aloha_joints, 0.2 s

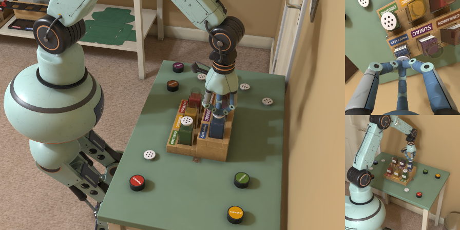R joints 25 25 96 4 51 -52, 454 -211 177, 0 0 -100, 90 43 0, 0, tips 0 -8 143, 7 3 143, -7 3 143. Torso joints 275. Base. Camera 318 -1093 954, 0 74 -67, 100 0 0
[0.428, 0.443, 1.682, 0.071, 0.896, -0.915, 0.00, 0.000, -0.008, 0.143, 0.007, 0.003, 0.143, -0.007, 0.003, 0.143, 0.275, 0.000, 0.000, 0.000]

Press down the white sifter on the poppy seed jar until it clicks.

[0.423, 0.425, 1.669, 0.073, 0.928, -0.909, 0.26, 0.000, -0.030, 0.147, 0.027, 0.015, 0.147, -0.027, 0.016, 0.147, 0.275, 0.000, 0.000, 0.000]
